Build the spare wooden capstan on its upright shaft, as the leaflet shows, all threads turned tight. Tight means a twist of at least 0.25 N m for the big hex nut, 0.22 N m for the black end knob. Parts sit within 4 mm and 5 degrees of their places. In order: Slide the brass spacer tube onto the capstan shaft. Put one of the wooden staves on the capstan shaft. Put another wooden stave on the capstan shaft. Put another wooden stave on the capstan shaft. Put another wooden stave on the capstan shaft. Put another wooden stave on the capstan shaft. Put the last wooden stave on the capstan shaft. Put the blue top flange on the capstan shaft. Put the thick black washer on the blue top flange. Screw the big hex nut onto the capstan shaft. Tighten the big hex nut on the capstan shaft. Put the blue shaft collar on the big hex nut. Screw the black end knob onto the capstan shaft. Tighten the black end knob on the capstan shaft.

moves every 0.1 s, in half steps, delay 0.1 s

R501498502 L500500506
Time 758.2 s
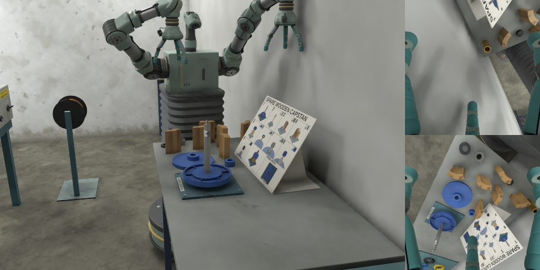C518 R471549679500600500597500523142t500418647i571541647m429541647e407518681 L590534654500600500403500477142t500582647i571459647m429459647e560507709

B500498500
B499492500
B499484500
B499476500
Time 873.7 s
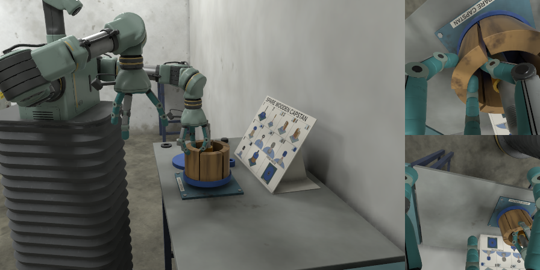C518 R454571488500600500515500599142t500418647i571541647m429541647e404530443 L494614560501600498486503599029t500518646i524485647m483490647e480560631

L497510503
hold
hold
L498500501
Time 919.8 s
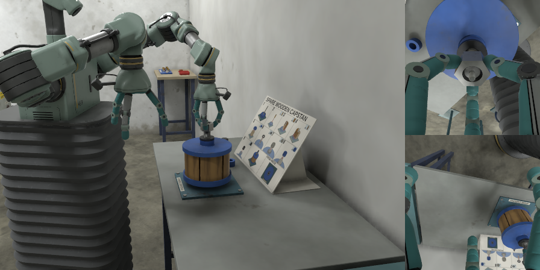C518 R455571488500600500515500599142t500418647i571541647m429541647e404530443 L505594569500600500477500403034t500525646i522487646m478487646e471511627

L499508502
L499510502i471518481
L497510503
L497510503
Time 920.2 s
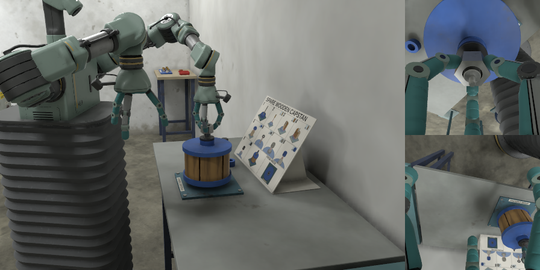C518 R455571488500600500515500599142t500418647i571541647m429541647e404530443 L505597569500600500477500403034t500525646i522487646m478487646e472513627

L497510503
L499508502
L499508502
L496506501
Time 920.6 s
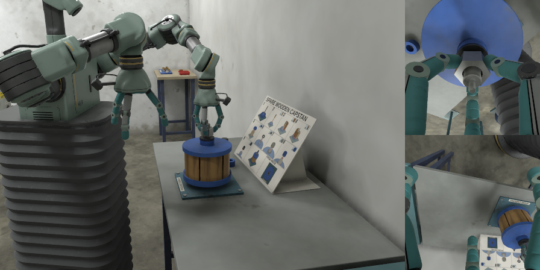C518 R455571488500600500515500599142t500418647i571541647m429541647e404530443 L505599569500600500478500403034t500525646i522487646m478487646e472514627

L497496503
hold
hold
hold
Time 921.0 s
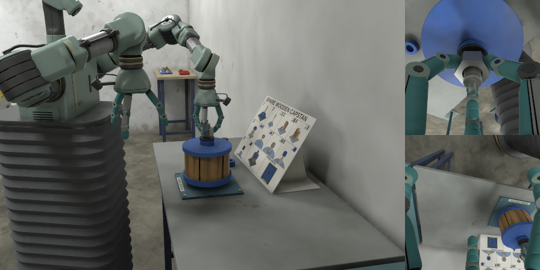C518 R455571488500600500515500599142t500418647i571541647m429541647e404530443 L505599569500600500478500403034t500525646i522488646m478487646e472514627

hold
hold
L496496501500544500500
L496496501500590500500
L496498501500622500500
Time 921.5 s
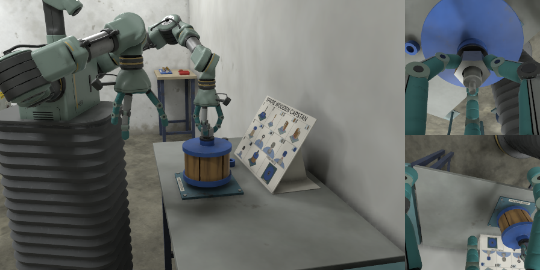C518 R455571488500600500515500599142t500418647i571541647m429541647e404530443 L505599569500600500465500406034t500525646i522487646m478487646e474516628

L497498503500630500500
L497498503500632500500
L497496503500632500500
L497496503500632500500
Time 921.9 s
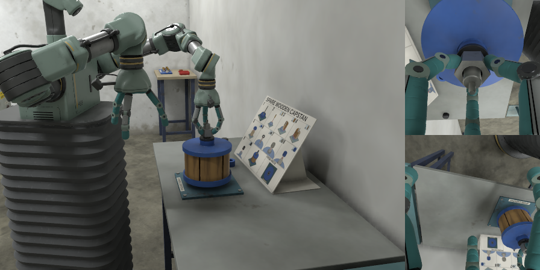C518 R455571488500600500515500599142t500418647i571541647m429541647e404530443 L505599569500600500409500459034t500525646i522487646m478487646e477524632

L497496503500632500500
L497496503500632500500
L497496503500632500500
L497498503500632500500
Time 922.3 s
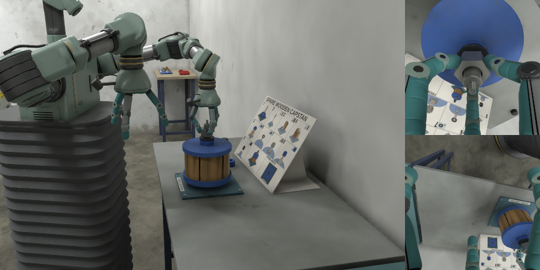C518 R455571488500600500515500599142t500418647i571541647m429541647e404530443 L505599569500600500407500537034t500525646i522487646m478487646e479533635

L497498503499632498500
L497496503499632498500
L497496503500632500500
L497496503500634500500
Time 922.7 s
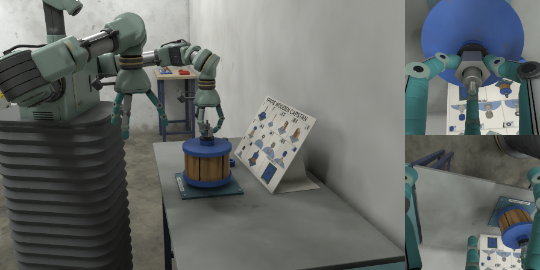C518 R454571488500600500515500599142t500418647i571541647m429541647e404530443 L505599569500600500463500593034t500525646i522487646m478487646e480541635

L497496503500632500500
L497498503498632501500
L497498503500632500500e503552489
L497496503500632500500
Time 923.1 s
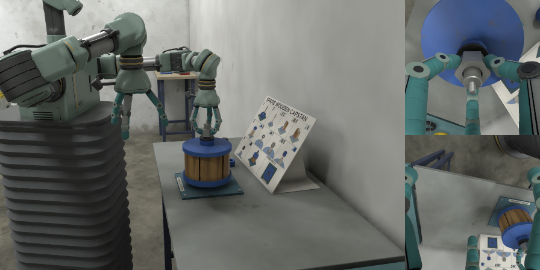C518 R455571488500600500515500599142t500418647i571541647m429541647e404530443 L505599569500600500542500591034t500525646i521487646m478487646e481548635

L497496503500632500500
L497496503498632501500
L497496503498632501500e498552480
L497498503500632500500
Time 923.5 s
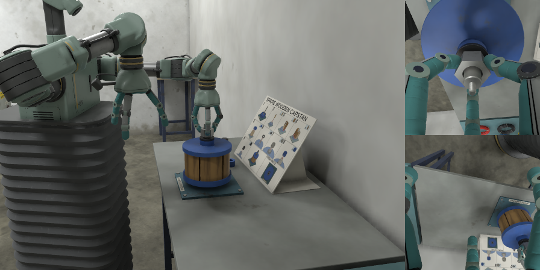C518 R455571488500600500515500599142t500418647i571541647m429541647e404530443 L505599569500600500594500533034t500525646i521487646m478488646e481556633

L497498503499632498500e497534484
L496496501499632498500e498516492
L497496503500632500500e499504496
L496496501500634500500e500504492
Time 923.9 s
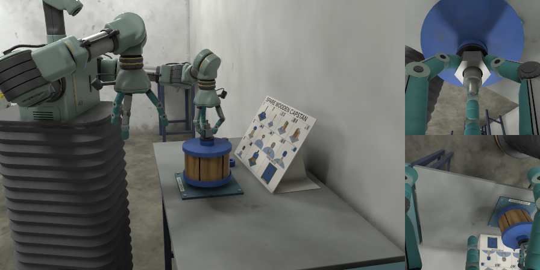C518 R455571488500600500515500599142t500418647i571541647m429541647e404530443 L505599569500600500589500455034t500525646i522487646m478488646e480561632

L496496501500626500500e500504492
L497496503500588500500
L497496503500544500500
hold
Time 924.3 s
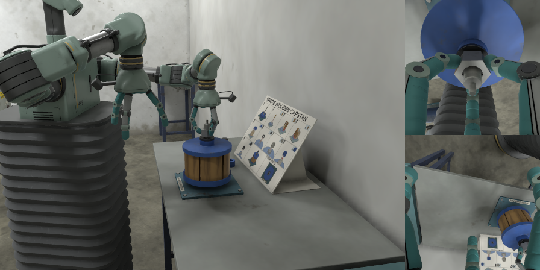C518 R455571488500600500515500599142t500418647i571541647m429541647e404530443 L505599569500600500542500409034t500525646i522487646m478488646e480561632

hold
Li471519481
L497498503t500481492i478515487m523513487
Lt500493498i492505497m508505497
L497498503500498500500t500501500i500499500m499500500
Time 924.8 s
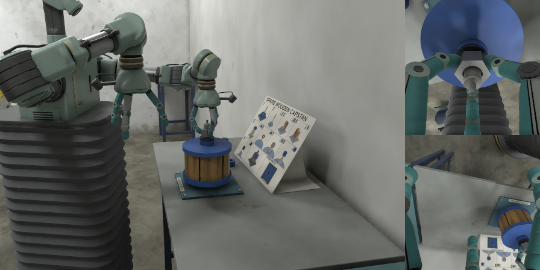C518 R454571488500600500515500599142t500418647i571541647m429541647e404530443 L505599569500600500540500408035t500526646i522488646m478487646e480561632

L497498503500490500500t500502500i501499500m498499500
L498498501501476502500t500503500i502498500m497499500
L498498501500440500500t500503500i503498500m497498500
L498498501500406500500t500507500i506496500m494496500
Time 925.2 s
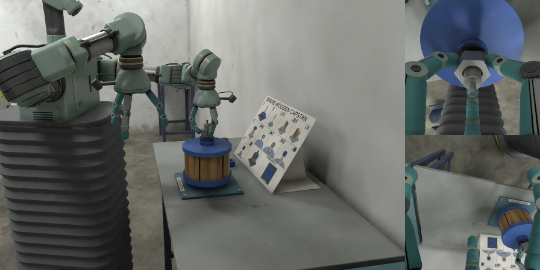C518 R454571488500600500515500599142t500418647i571541647m429541647e404530443 L505599569500600500553500415042t500529647i525486646m475486646e480560632

L497496503500380500500i507496500
L497496503500372500500i504497500
L497496503500370500500i501499500
L499498502500370500500
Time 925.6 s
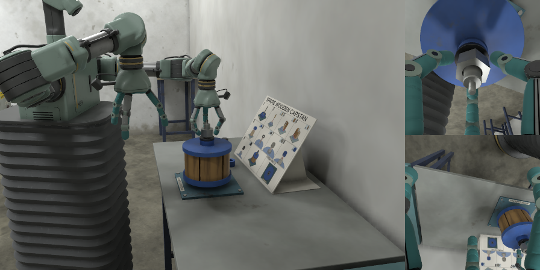C518 R454571488500600500515500599142t500418647i571541647m429541647e404530443 L505599569500600500597500474054t500535647i531482646m470483646e481551634

L499498502500370500500
L499496502500370500500
L499496502500370500500
L499496502500370500500
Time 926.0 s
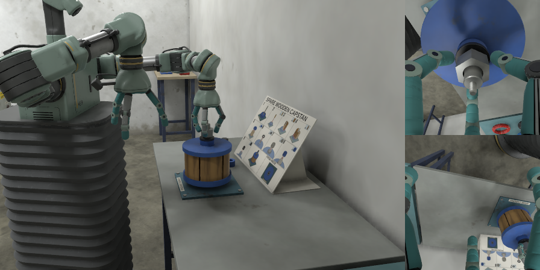C518 R455571488500600500515500599142t500418647i571541647m429541647e404530443 L505599569500600500586500551054t500535647i530482646m470482646e480543635

L497498503500370500500
L497498503500370500500
L497498503500370500500
L499496502500370500500
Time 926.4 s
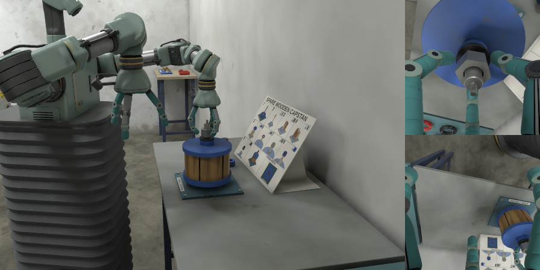C518 R454571488500600500515500599142t500418647i571541647m429541647e404530443 L505599569500600500524500597054t500535647i530482646m470482646e479535635

L499496502500370500500
L499496502500370500500
L497498503500370500500
L497498503500370500500
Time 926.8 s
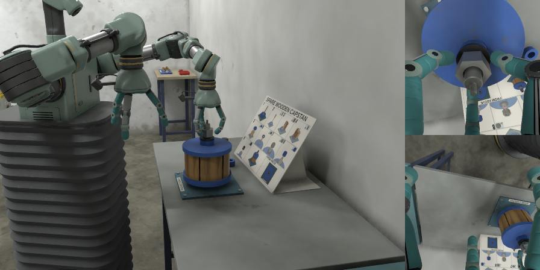C518 R454571488500600500515500599142t500418647i571541647m429541647e404530443 L505599569500600500447500585054t500535647i530482646m470482646e477527633

L497498503500370500500
L499496502500370500500
L499496502500370500500e490472480
L499496502500370500500e494484485
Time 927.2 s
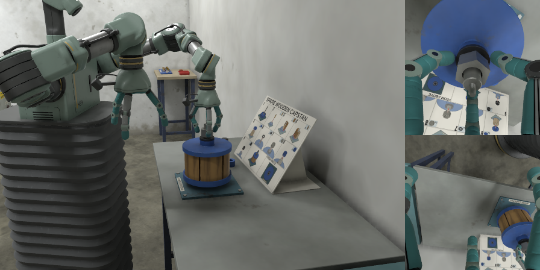C518 R454571488500600500515500599142t500418647i571541647m429541647e404530443 L505599569500600500402500522054t500535647i530482646m470482646e475520630

L499498502500370500500e500500494
L499498502500370500500e501504496
L497498503500370500500e503506495
L497498503500376500500
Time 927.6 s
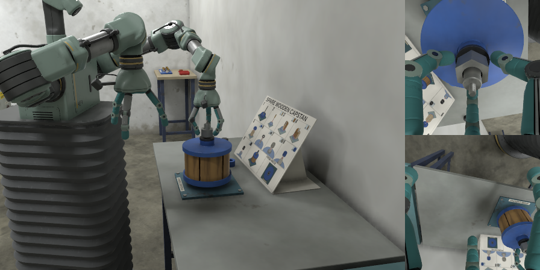C518 R455571488500600500515500599142t500418647i571541647m429541647e404530443 L505599569499600500416499445054t500535647i530482646m470482646e475519629

L497496503500414500500e497494490
L497496503500456500500
hold
hold
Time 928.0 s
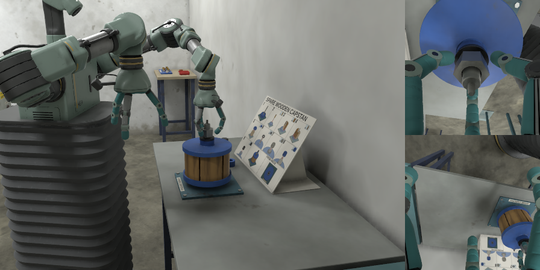C518 R454571488500600500515500599142t500418647i571541647m429541647e404530443 L505599569499600500443499418054t500535647i530482646m470482646e474517629

hold
Lt500495500i497502500m503502500
Li496503500
Lt500495500m503502500
Lt500495500i496502500m503502500
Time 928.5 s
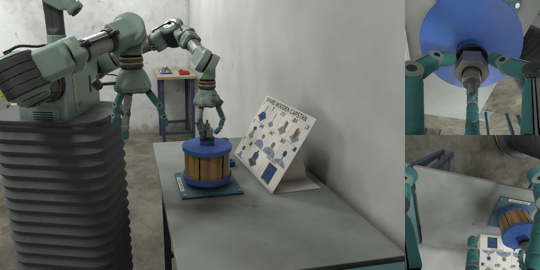C518 R454571488500600500515500599142t500418647i571541647m429541647e404530443 L505599569499600500443499418046t500530647i527485646m472484646e474517629

Lt500495500i496502500m503502500
Lt500495500i496502500m503502501
L499498502t500495500i496502500m503502501
Lt500499500i501500500m504502500
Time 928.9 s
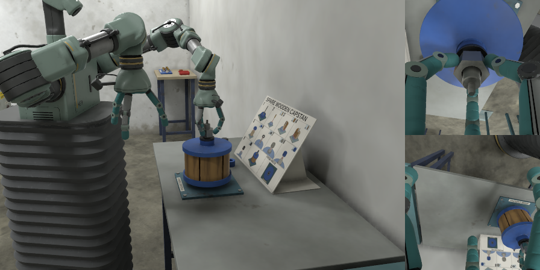C518 R454571488500600500515500599142t500418647i571541647m429541647e404530443 L505599569499600500443499418039t500526647i524486647m475486647e474517629

Li501500500m505503500
Lt500493497i492505497m507504497
Lt500483493i480512491m518510491
Lt500479490i475514487m523513487
L499498502499508498500t500480491i477513488
L499496502499546498500
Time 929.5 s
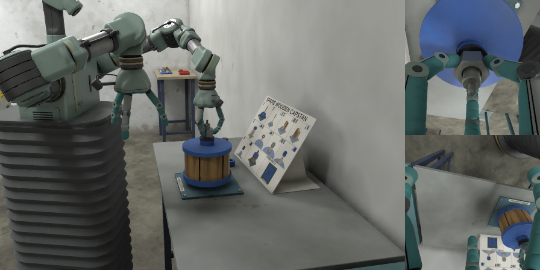C518 R454571488500600500515500599142t500418647i571541647m429541647e404530443 L505599569499600500443499418035t500524646i523487646m478487646e474517629

L499496502500590500500m522513488
L499496502500620500500i478514489
L499496502500632500500
L499496502499634498500t500479490i476516486m525514485
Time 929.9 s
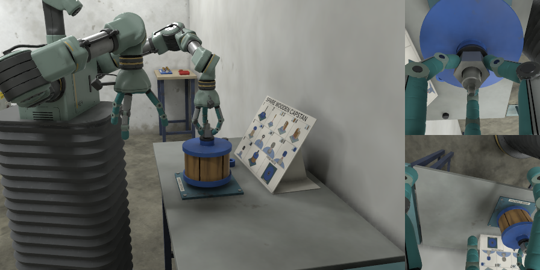C518 R455571488500600500515500599142t500418647i571541647m429541647e404530443 L505599569500600500409500458035t500524646i522486646m477488646e477524632

L499496502500636500500t500480491i478515488m524513487
L499496502500636500500t500477489i475517485m527514484
L498498501500636500500t500475488i472518483m530516482
L498496501498634501500t500474486i471519481m531517480
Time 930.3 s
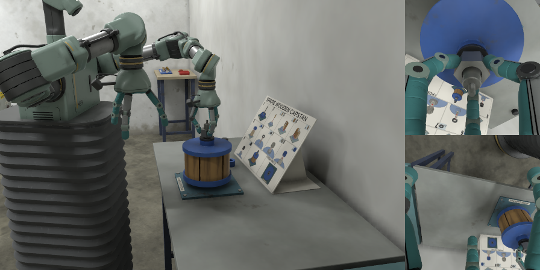C518 R454571488500600500515500599142t500418647i571541647m429541647e404530443 L505599569500600500408500539034t500524646i522487646m477488646e479532634

L498496501498634501500
L498496501498634501500t500474487
L496496501499636498500
L496496499499636498500
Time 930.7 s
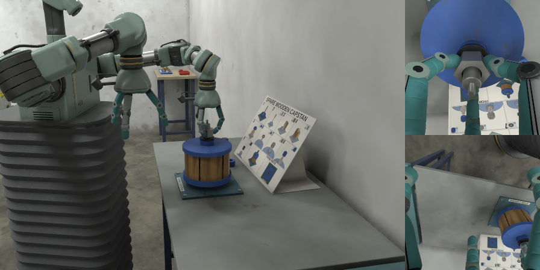C518 R455571488500600500515500599142t500418647i571541647m429541647e404531443 L505599569499600500466500594034t500524646i522487646m478488646e480540635

L496496499500636500500
L496496499500636500500
L496496499498636501500e503554489
L496496499498636501500
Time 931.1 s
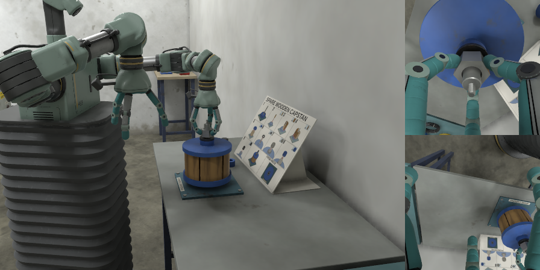C518 R455571488500600500515500599142t500418647i571541647m429541647e404531443 L505599569500600500546500589034t500524646i522487646m478488646e481548635

L496496499500636500500
L494496500500636500500
L494496502500636500500e497552482
L494496502498636501500i471520481m530517481
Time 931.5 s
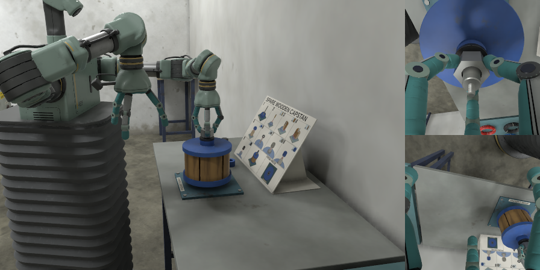C518 R455571488500600500515500599142t500418647i571541647m429541647e404531443 L505600569500600500597500526034t500524646i522487646m478488646e481557633

L494496502498636501500e496538487
L494496502500636500500e497518490
L494496502500636500500e500502492
L494496502500636500500e499502496
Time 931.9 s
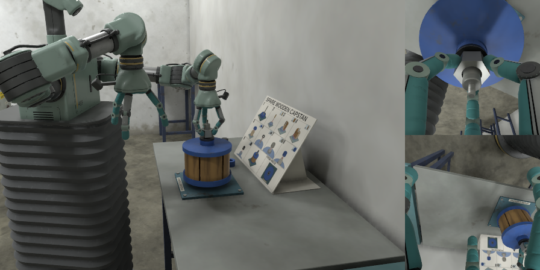C518 R455571488500600500515500599142t500418647i571541647m429541647e404530443 L505600569500600500585500447034t500524646i522487646m478488646e480561632

L497496503500628500500e500500494
L497496503500590500500
L497496503500546500500
hold
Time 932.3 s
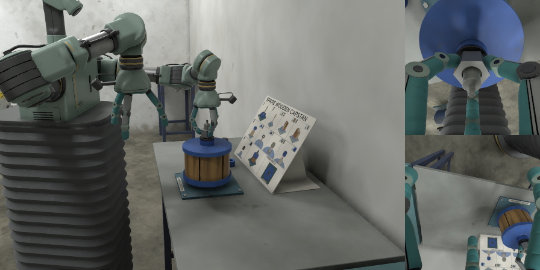C518 R454571488500600500515500599142t500418647i571541647m429541647e404530443 L505600569500600500532500405034t500524646i523487646m478488646e480561632

hold
hold
Lt500480491i478516487m523514487
L497496503500496500500t500493498i492506497m508505497
L497496503500490500500t500501500i501500500m499500500
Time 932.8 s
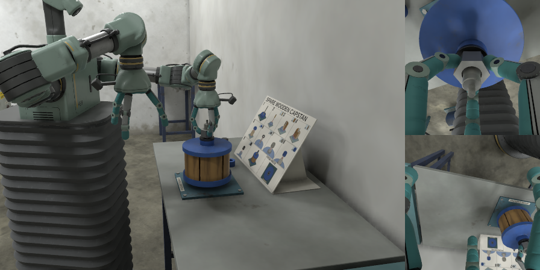C518 R455571488500600500515500599142t500418647i571541647m429541647e404530443 L505600569500600500529500404034t500524646i523487646m478488646e480561632

L497496503500476500500t500502500i501499500m498499500
L497498505500442500500t500503500i502498500m497499500
L499498504500406500500t500503500i502498500m496498500
L499496504500380500500t500508500i506495500m494496500
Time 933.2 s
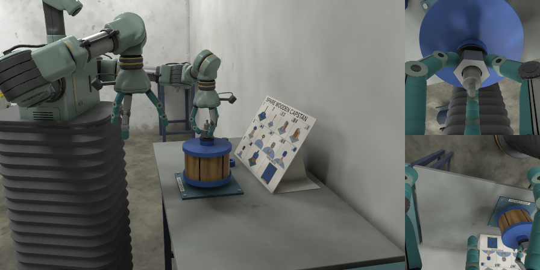C518 R454571488500600500515500599142t500418647i571541647m429541647e404530443 L505600569500600500550500413041t500528647i526486647m475486646e480558633

L499496502500372500500t500508499i505496500
L497496503500370500500t500507499
L497498503500370500500t500502500i501500500
L499498502500370500500t500499500
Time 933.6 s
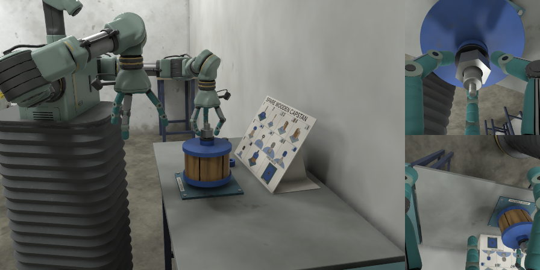C518 R454571488500600500515500599142t500418647i571541647m429541647e404530443 L505599569500600500596500473055t500537646i531482647m470483647e481550635

L499498502500372500500
L499496502500372500500
L497496503500372500500e497466497
L497496503500370500500
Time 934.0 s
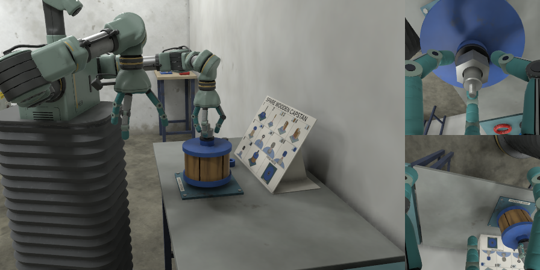C518 R455571488500600500515500599142t500418647i571541647m429541647e404531443 L505600569500600500587500549054t500536646i531483647m470483647e480542635

L497496503500370500500
L499496502500370500500
L499496502500370500500
L499498502500370500500
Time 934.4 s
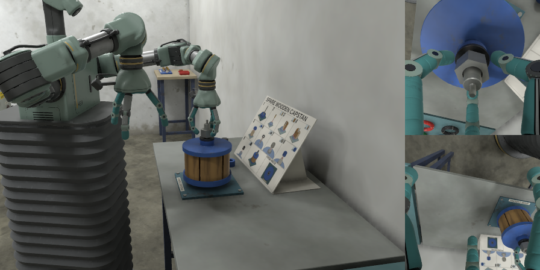C518 R454571488500600500515500599142t500418647i571541647m429541647e404531443 L505599569500600500526500597054t500536646i531483647m470483647e479534635

L497498503500372500500
L497498503500372500500
L496496501500372500500
L499496502500370500500
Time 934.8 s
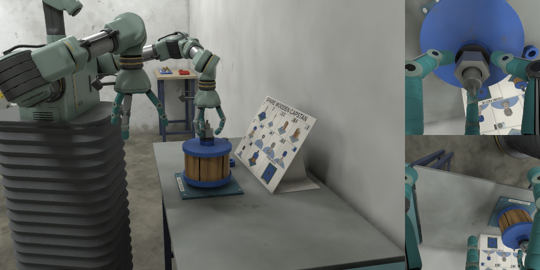C518 R454571488500600500515500599142t500418647i571541647m429541647e404531443 L505600569500600500450500586054t500536646i531483647m470483647e477526633

L499496502500370500500
L499498502499370498500
L497496503499372498500e491474484
L497496503500372500500e497490490
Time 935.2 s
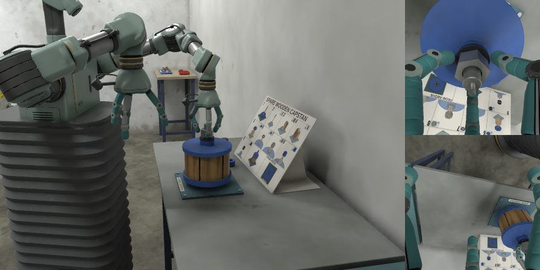C518 R454571488500600500515500599142t500418647i571541647m429541647e404531443 L505599569500600500403500525054t500536646i531483647m470483647e475519630

L499496502500370500500e501502496
L499498502500370500500e503508495
L499498502500378500500e500504494
L497498503500414500500
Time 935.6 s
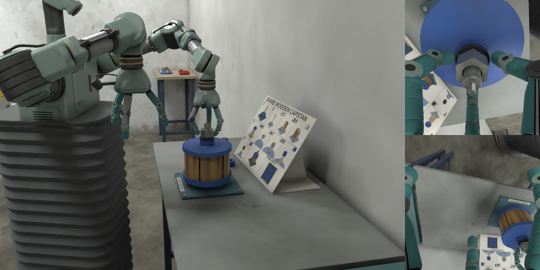C518 R455571488500600500515500599142t500418647i571541647m429541647e404530443 L505599569500600500414500449054t500536646i531483647m470483647e475519630

hold
L497498503
hold
hold
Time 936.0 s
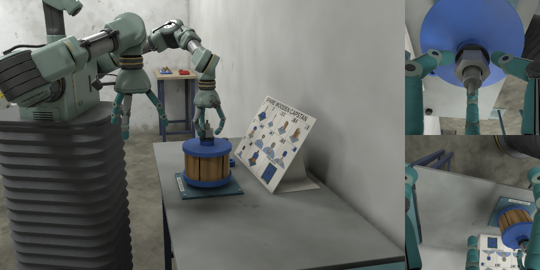C518 R454571488500600500515500599142t500418647i571541647m429541647e404530443 L505599569500600500432500427054t500536646i531483647m470483647e474518629

Lt500496500i495502500m504502500
hold
Lt500496500i495502500m504502500
Lt500496500i495503500m504503500
Lt500496500i496503500m504503500
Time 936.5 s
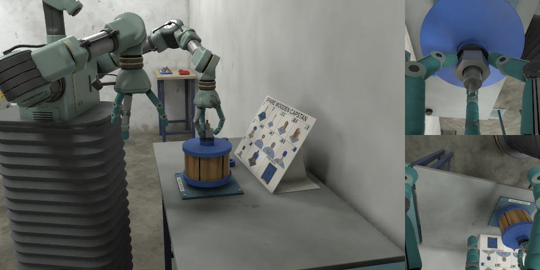C518 R454571488500600500515500599142t500418647i571541647m429541647e404530443 L505599569500600500432500427044t500531646i525485647m474485646e474518629

Lt500496500i496503500m504502500
Lt500496500i500501500m504502500
Lt500496500m504502500
Lt500495499i492505497m507504498
Lt500487494i479512490m518510491
Lt500483492i474515486m523513487
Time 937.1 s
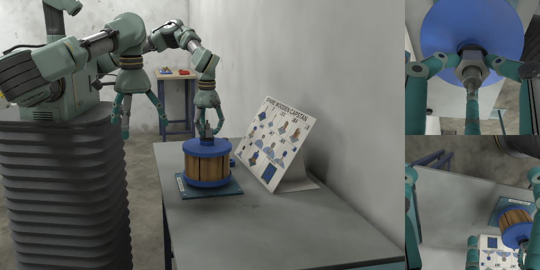C518 R454571488500600500515500599142t500418647i571541647m429541647e404530443 L505599569500600500432500427036t500526646i523487647m478487647e474518629

Li476514487
L497496503500524500500
L497496503500566500500i477513488m521512488
L497496503498606501500
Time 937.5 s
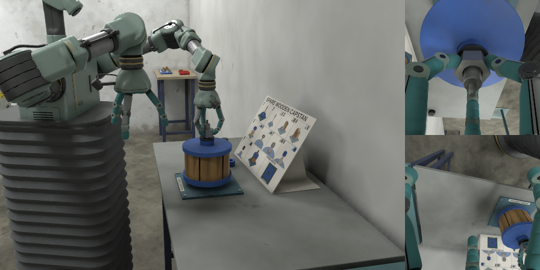C518 R455571488500600500515500599142t500418647i571541647m429541647e404530443 L505600569500600500422500437035t500526646i522487646m478488646e475519630

L497496503498626501500t500483492i475514486m523513487
L497496503498632501500t500484493i477514488m522512488
L497496503499634498500
L497496503499634498500t500482492i474516485m525513486
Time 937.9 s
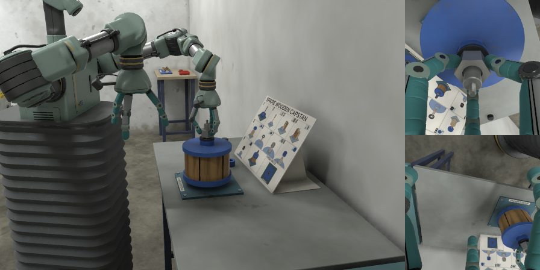C518 R455571488500600500515500599142t500418647i571541647m429541647e404530443 L505600569500600500401500511035t500526646i522487646m478488646e478528634

L497496503500634500500t500483492i476515486m523512487
L497496503500634500500t500484493i477514487m522512488
L497496503500634500500t500482492i474516485m525513486
L497496503500634500500t500479490i472517482m528515483
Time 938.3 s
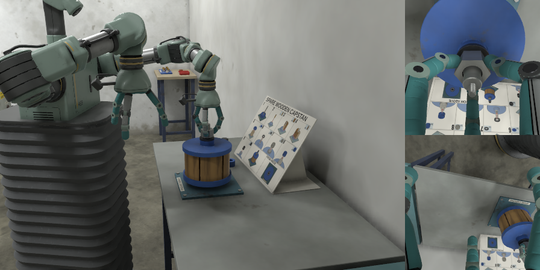C518 R455571488500600500515500599142t500418647i571541647m429541647e404530443 L505600569500600500440500580035t500525646i522487646m478488646e479536635

L497496503500634500500t500477489i469519480m530516481
L497496503500634500500
L497496503500632500500
L497496503500632500500
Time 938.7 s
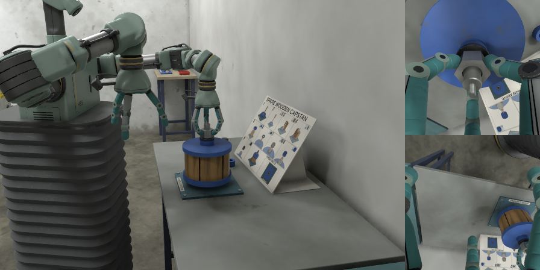C518 R455571488500600500515500599142t500418647i571541647m429541647e404530443 L505600569500600500517500598034t500525646i522487646m478488646e480544636

L497496503500634500500
Re504502501 L497496503500634500500e501552487
L497496503500634500500
L497496503500634500500
